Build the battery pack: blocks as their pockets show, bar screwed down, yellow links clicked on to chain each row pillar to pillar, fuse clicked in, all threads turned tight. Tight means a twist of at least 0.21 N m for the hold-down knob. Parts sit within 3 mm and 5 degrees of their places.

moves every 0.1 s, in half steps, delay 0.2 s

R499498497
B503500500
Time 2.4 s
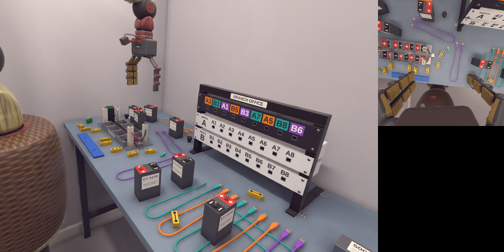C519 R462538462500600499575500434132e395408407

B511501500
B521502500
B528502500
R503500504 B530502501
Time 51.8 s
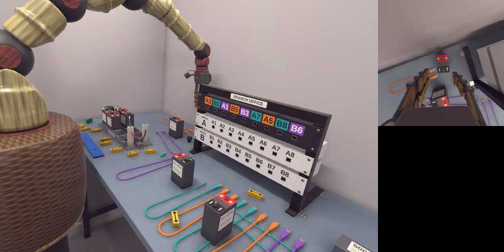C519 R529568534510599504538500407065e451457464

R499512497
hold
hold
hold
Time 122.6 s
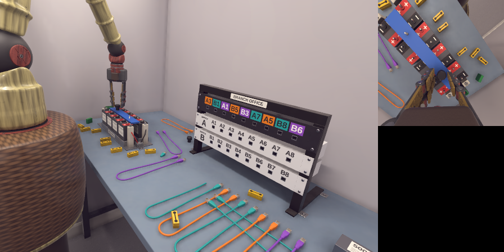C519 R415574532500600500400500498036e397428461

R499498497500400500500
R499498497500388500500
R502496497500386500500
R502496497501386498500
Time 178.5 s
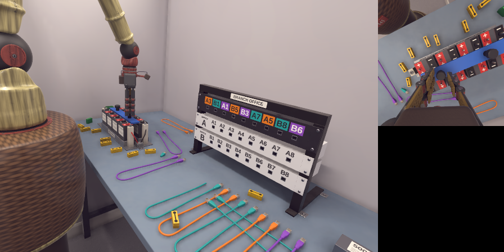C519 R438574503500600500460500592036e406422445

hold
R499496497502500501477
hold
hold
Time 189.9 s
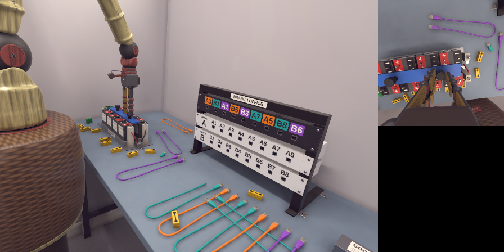C519 R437574503500600499547500412026e406423445

R503496499501572498500
R501496498500532500500
hold
hold
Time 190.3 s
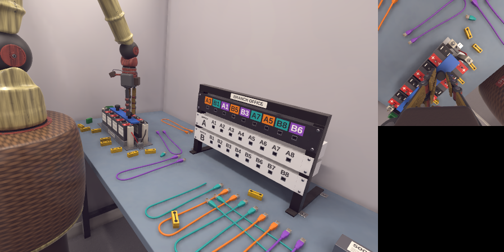C519 R438574503500600500491500400026e406422445

R501496498501502498510
hold
hold
hold
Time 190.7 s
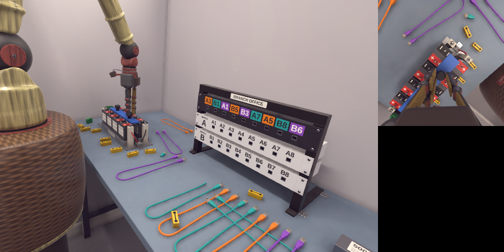C519 R438574503500600499489499401026e406423445

hold
R500498496
R500496496
R500488496
R498476495500500500493
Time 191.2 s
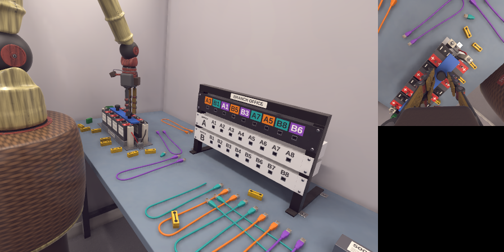C519 R438574503500600500489500401036e406422445

R499462486500498500500
R496454470500494500500
R493462443500484500500
R489478421500472500500
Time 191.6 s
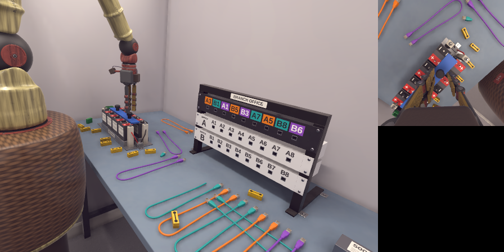C519 R438569501500600500490500401035e405420442

R489498409499466502500
R490512410499464502500
R492528416500464500500
R491540422498462499500
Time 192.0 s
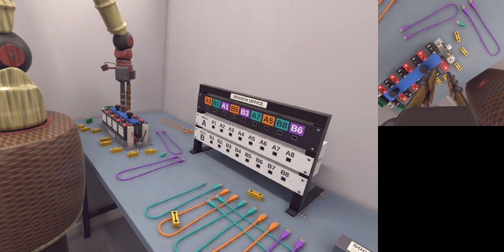C519 R435566486500600500509500400029e401415431

R490554431498462499500
R494564442498462499500
R496574457498464499500
R498580471498466499500
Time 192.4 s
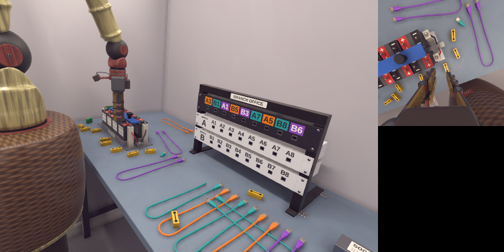C519 R434575471500600500535500406029e401416427

R498576483500472500500
R499566490500478500500
R498546495501488498500
R500528496501494498500
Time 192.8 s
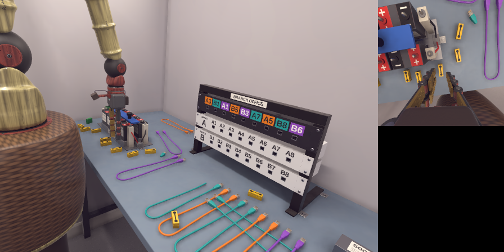C519 R433592466499600499555500416029e409424435

R499512497
hold
hold
hold
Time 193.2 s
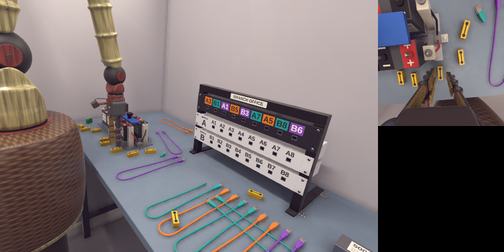C519 R433597466500600500559500419029e413429440

R499504497
R497514496
R497524496
R497528498
R497524498
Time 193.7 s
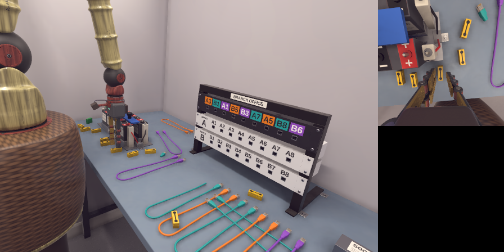C519 R433600466500600500558500419029e413430441

R499516497
R501506498
hold
hold
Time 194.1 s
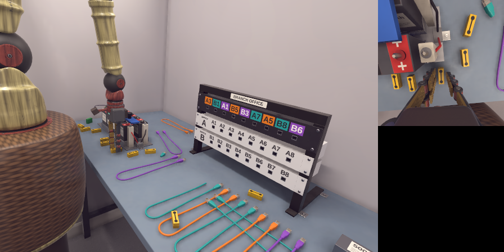C519 R432604466500600500558500419029e416434445

R499498497502500501471
hold
hold
hold
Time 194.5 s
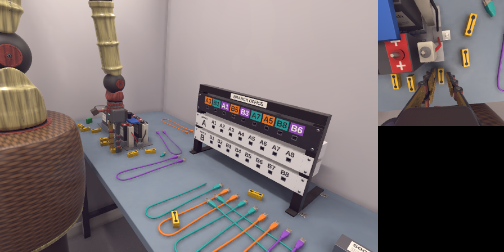C519 R432605466500600500558500419029e416434445

hold
hold
hold
hold
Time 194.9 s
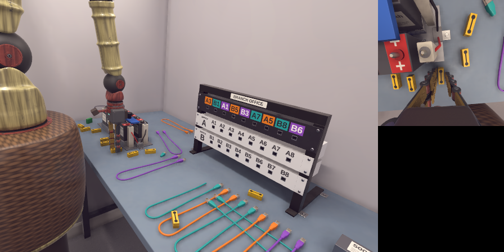C519 R432605466500600500558500419019e416434445

hold
hold
R499494497
R499486497
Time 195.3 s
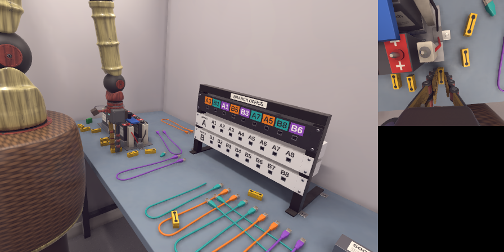C519 R432605466500600500558500419016e416434445

R500474496500496500500
R502458497500488500500
R501446498500480500500
R501442498500470500500
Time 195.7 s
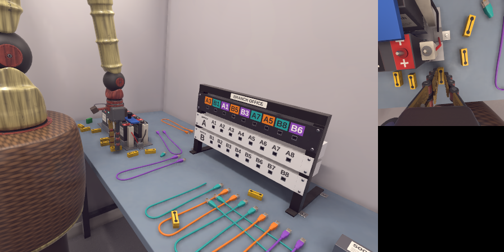C519 R432602466500600500560500420015e415432444

R502446501500464500500
R503448502500460500500
R505450503498460499500
R508450507500460500500
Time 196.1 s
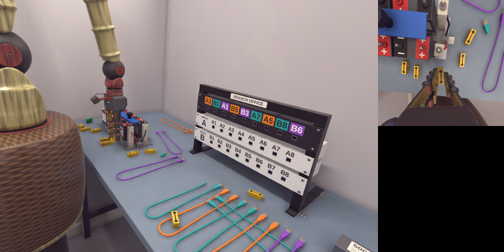C519 R432591466500600500576500435015e410425436

R510450510499462502500
R514452512499462502500
R516454516500460500500
R519458520500460500500
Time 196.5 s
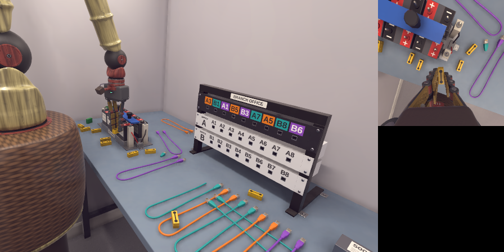C519 R434581468500600500591500458015e405419430

R521460523500460500500
R525466525500462500500
R528470527500462500500
R529474530500462500500
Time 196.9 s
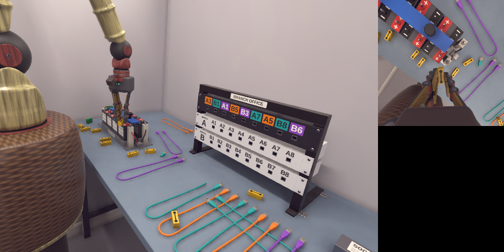C519 R438573473500600500599500486015e403416428

R529478530501460498500
R530480533501460498500
R530484533501460498500
R532486534500462500500
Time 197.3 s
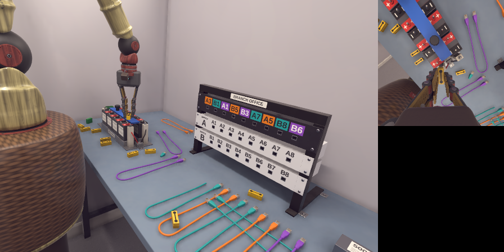C519 R444569480500600500599500514015e404416429

R532490534500462500500
R533492535500462500500
R532498534503462499500
R529510530503466499500
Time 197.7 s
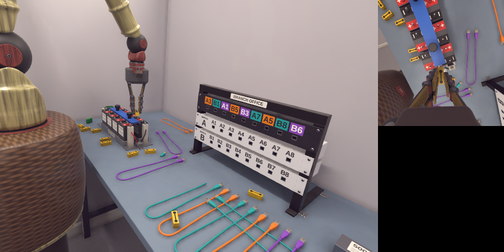C519 R451567487500600499592500540015e408417433

R525522525501472498500
R517526514500484500500
R509522505500492500500
R503514499
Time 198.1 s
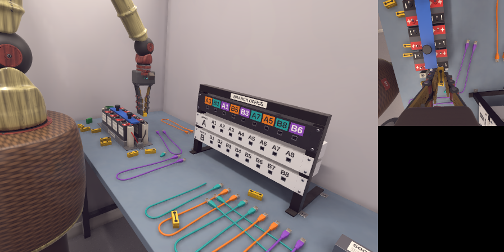C519 R456570494500600499580500560015e412421439

R499506497
R499500497
hold
hold
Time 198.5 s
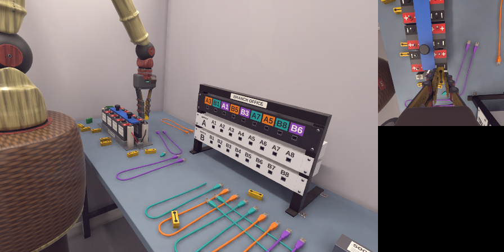C519 R457573494500600499579500561015e415423441

hold
R497504496
R497512496
R498520495
R499522497
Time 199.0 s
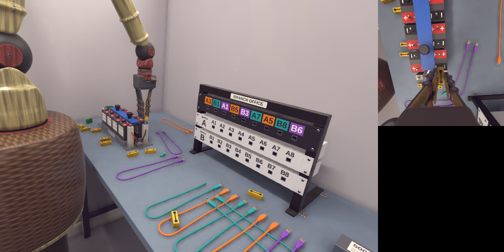C519 R457574494500600499579500561015e415423442

R499522497
R499522497
R502520497
R502526497
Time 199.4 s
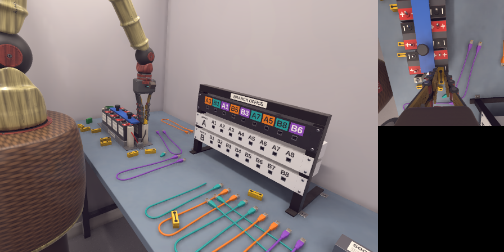C519 R456578494500600499579501561015e416426444

hold
hold
R502518497
R502510497
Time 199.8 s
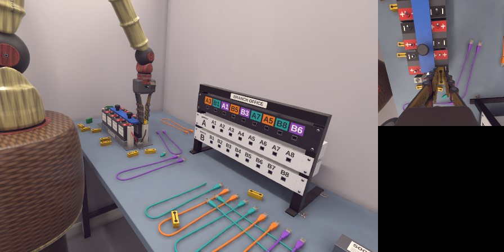C519 R456578494500600500579500561015e417426445

R502502497
R502494497
hold
R502492497
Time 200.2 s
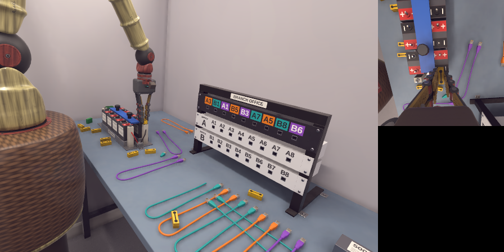C519 R456578494500600499579501561015e417426444

hold
hold
R502492497500500500510
hold
hold
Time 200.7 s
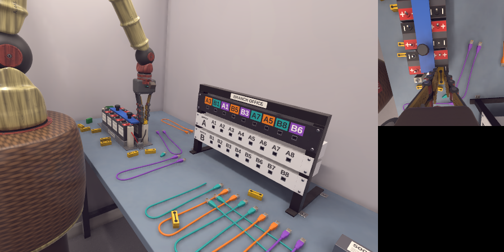C519 R456578494500600500579501561015e417426444

hold
hold
R499498497
R498494499
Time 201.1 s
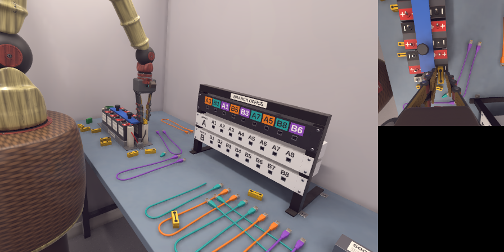C519 R457578494500600500579501561026e416425444

R499484497
R502470492500500500535
R508458482500502500500
R519466462500508500500
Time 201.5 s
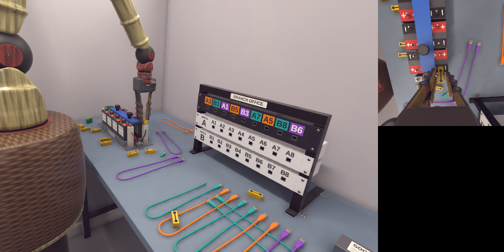C519 R457576494500600499579501561026e416425443

R533490436502514501500
R541522418500520500500
R544542417500522500500
R540560428501522498500
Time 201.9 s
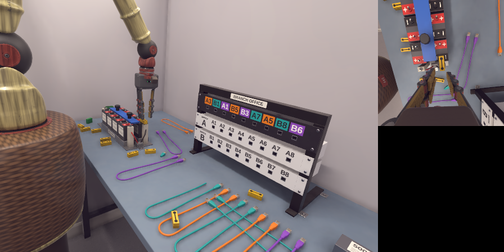C519 R461572485499600500583501556035e415421437

R531576440498522499500
R520580456498520499500
R510576474498516499500
R504558489499510497500
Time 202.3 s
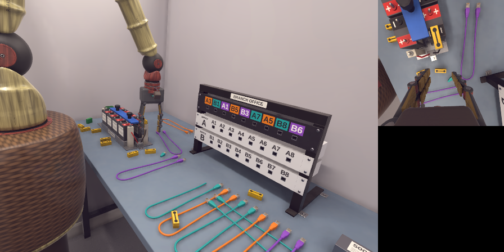C519 R469585471499600500591501542061e424426435

R498540495
R499518497501502498500
hold
hold
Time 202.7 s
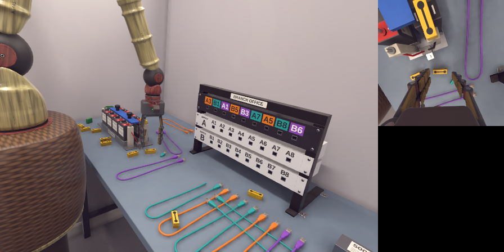C519 R470597469500600500593501536061e431434439

R498498499
hold
hold
hold
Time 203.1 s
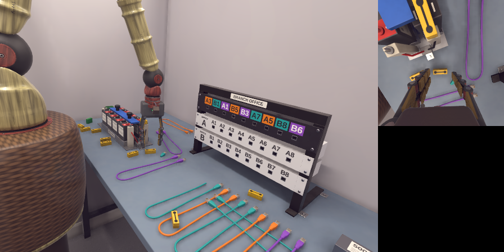C519 R470597469500600500593500536061e432434439

R498496499
hold
R498498499
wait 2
R498504499
R497514498
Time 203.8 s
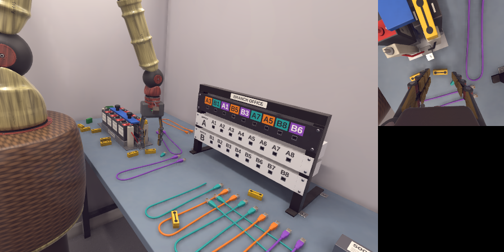C519 R469597469500600500593500536061e432435440

R497524498
R497528498
R497526498
R497518496
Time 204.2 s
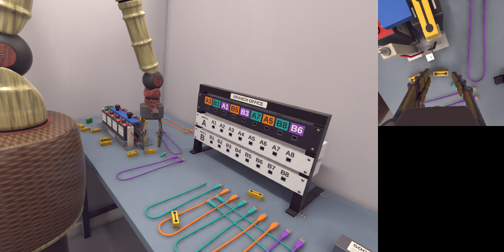C519 R469600469500600500593500536061e433437441

hold
R499500497
hold
R498498499500500500473
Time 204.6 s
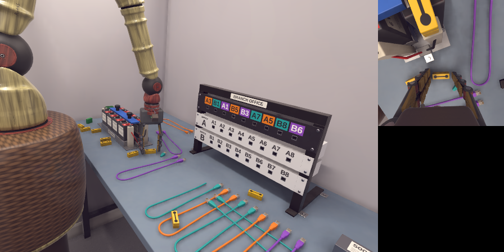C519 R469605469500600500593500536061e435440442

hold
hold
hold
hold
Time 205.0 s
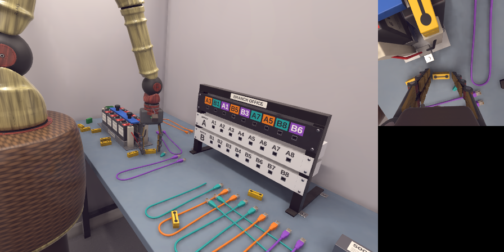C519 R469605469500600500593500536060e435440443

hold
hold
hold
hold
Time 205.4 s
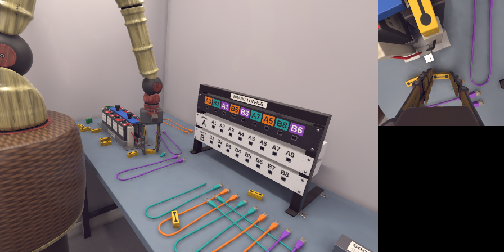C519 R469605469500600500593500536046e435440443

hold
R499492497
R499480497
R499460497500504500500
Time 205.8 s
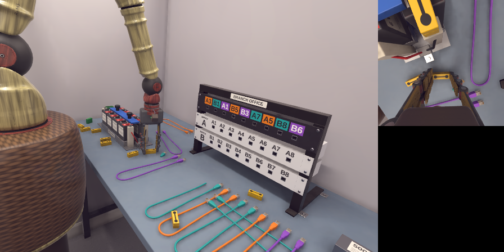C519 R469605469500600500593500536046e435440443

R498436499500508500500
R494412503500516500500
R488394509500526500500
R476392519500536500500
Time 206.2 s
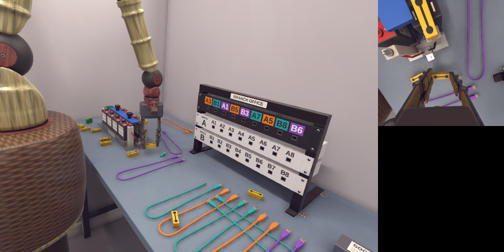C519 R469596469500600500595500532046e432435440

R464398532499540502500
R446414548499542502500
R433434559499542502500
R425454568501540503500
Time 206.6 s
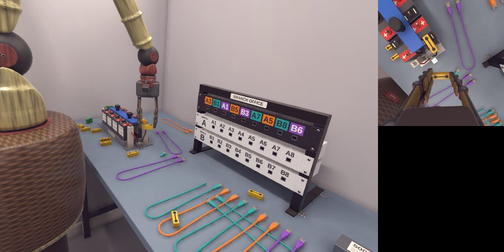C519 R463575474501600500600499508046e418422433

R419472572501540503500
R417484575501540503500
R415492574502542501500
R415494574503542502500
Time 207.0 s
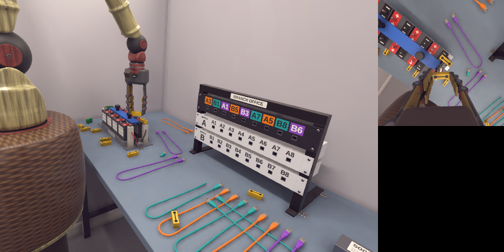C519 R448567488501600499598499479046e408418433

R414496573503542502500
R414496573501540503500
R415496574501540503500
R416496577501540503500
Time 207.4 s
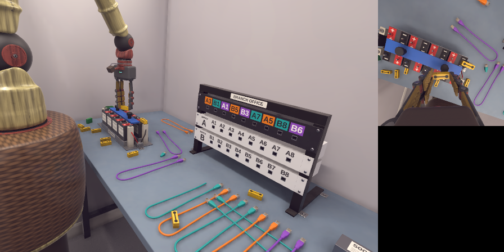C519 R431566503501600500588499452046e401418439

R414496576503540502500
R421504568502534501500
R435520555502524501500
R457532536501514503500
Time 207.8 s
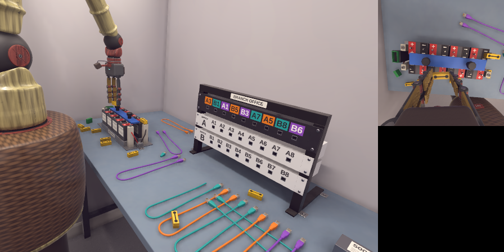C519 R414566519501600499571499429046e395420448

R479532518
R494522503
R497512496
R499502497
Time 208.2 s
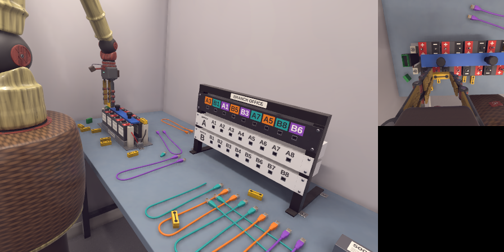C519 R407572526500600499565499424046e393424456

hold
R499498497
hold
hold
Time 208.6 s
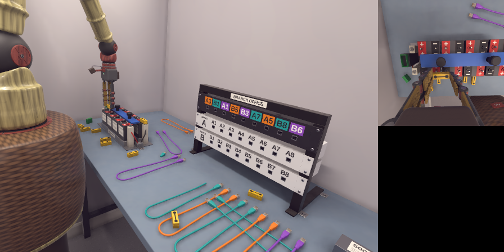C519 R407573526500600499565500424046e393425457

hold
hold
R502496497
hold
R500496496
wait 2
R503504499
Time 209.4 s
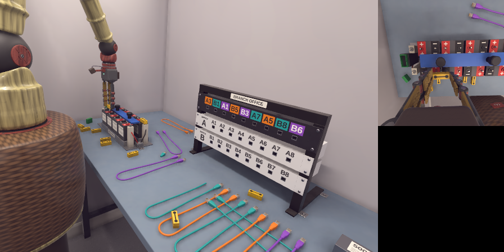C519 R407573526500600499565500424046e393425457

R504512500
R504520500
R501520498
R500522496
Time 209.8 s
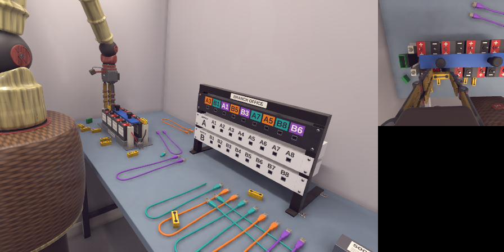C519 R407575526500600499565499424046e393426458

R500520496503500499500
R500520496
R502524497
R502526497
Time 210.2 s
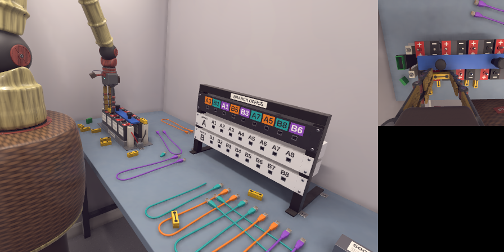C519 R407578526500600500565500424046e394428460

hold
R500518496
R500510496
R500502496
